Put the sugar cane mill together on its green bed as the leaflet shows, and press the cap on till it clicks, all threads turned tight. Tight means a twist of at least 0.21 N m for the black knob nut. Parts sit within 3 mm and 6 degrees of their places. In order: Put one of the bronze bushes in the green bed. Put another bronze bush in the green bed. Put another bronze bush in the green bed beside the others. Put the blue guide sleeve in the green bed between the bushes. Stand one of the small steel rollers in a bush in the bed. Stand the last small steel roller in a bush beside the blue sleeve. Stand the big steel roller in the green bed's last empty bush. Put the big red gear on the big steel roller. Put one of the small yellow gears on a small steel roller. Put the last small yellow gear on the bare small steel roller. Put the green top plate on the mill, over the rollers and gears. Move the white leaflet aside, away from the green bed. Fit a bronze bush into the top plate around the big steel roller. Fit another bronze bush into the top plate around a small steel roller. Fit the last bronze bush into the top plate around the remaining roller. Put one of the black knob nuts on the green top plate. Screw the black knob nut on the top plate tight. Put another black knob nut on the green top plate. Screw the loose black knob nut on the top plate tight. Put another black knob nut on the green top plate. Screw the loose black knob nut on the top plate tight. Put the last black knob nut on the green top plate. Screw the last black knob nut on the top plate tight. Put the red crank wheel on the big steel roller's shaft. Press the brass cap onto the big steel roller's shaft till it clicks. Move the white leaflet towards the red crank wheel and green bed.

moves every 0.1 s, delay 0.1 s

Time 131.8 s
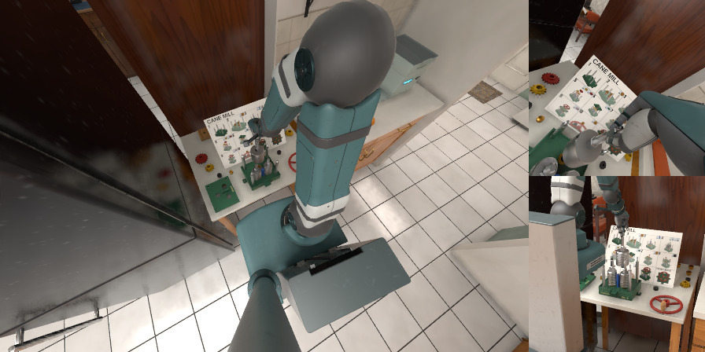C564 R492657371501600505461496592000t513535624i516555625m506545563e522531299

R500518500t506529487
R501519499
R501519498
R502516497
R502513497
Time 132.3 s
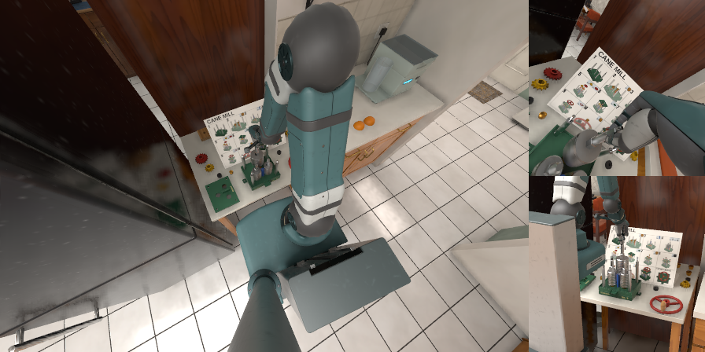C564 R491668371501600505461496592000t514535624i516555625m506545563e518536310

R501508497
R501504498
hold
hold
hold
